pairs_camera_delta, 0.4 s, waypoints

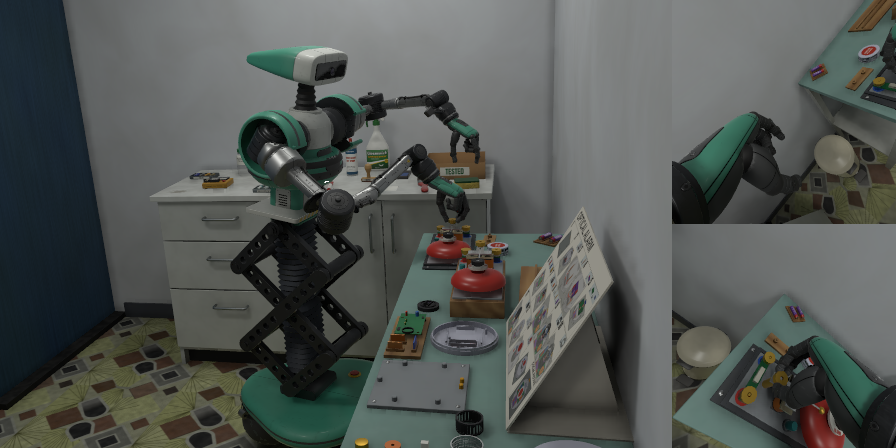R 345 -18 2049, 7 96 28, 98 -1 -19, 17, tips 16 32 124, 24 63 125, 6 65 125, -10 40 61, -21 40 55. L 433 -216 2293, 8 96 28, -83 -9 55, 41, tips 15 -9 125, 15 -85 126, 6 -43 74, -10 -40 66, -21 -39 59. Base. Camera 648, -7 -96 -28

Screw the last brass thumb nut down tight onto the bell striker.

R: position x=+1 y=-1 z=+0 rotation rx=+1.2 ry=+23.6 rz=+6.8 grip=-14 thumb thumb_x=+1 thumb_y=+11 thumb_z=-3 index index_x=-1 index_y=-6 index_z=-1 middle middle_x=+0 middle_y=-6 middle_z=-2 ring ring_x=+0 ring_y=+1 ring_z=-4 little little_x=+0 little_y=+0 little_z=-2 | L: position x=+0 y=+0 z=+0 grip=-1 thumb thumb_x=+0 thumb_y=-1 thumb_z=+0 index index_x=+0 index_y=+0 index_z=+0 middle middle_x=+0 middle_y=+0 middle_z=+0 little little_x=-1 little_y=+0 little_z=+0 | base forward=+0 left=+0 turn_left=+0.0
